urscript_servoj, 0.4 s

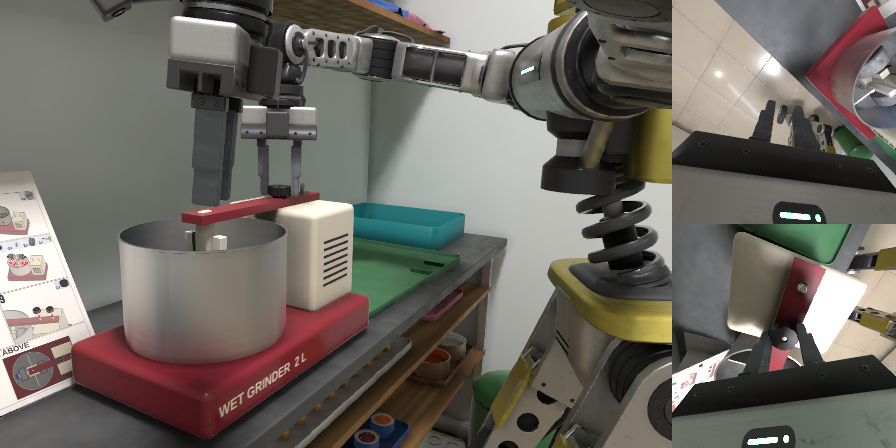R joints 100 20 -97 90 -80 87 151, 455 -44 243, 0 0 -100, -99 -14 0, 35. L joints 99 69 -86 108 -87 98 45, 421 330 291, 10 1 -100, 10 -100 0, 25. Torso joints 424. Base. Camera 269 735 348, 12 -97 -20, -99 -13 3
servoj([1.7502, 0.3466, -1.6960, 1.5624, -1.4022, 1.5115, 2.6288]) # right
rq_move(174) # right
servoj([1.7351, 1.2075, -1.4957, 1.8870, -1.5108, 1.7017, 0.7830]) # left
rq_move(198) # left
set_torso([0.424])
set_base([0.000, 0.000, 0.0000])

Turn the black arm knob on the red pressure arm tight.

servoj([1.7573, 0.3395, -1.7099, 1.5553, -1.3934, 1.5013, 2.9111]) # right
rq_move(255) # right
servoj([1.7345, 1.2067, -1.4962, 1.8848, -1.5110, 1.7014, 0.7817]) # left
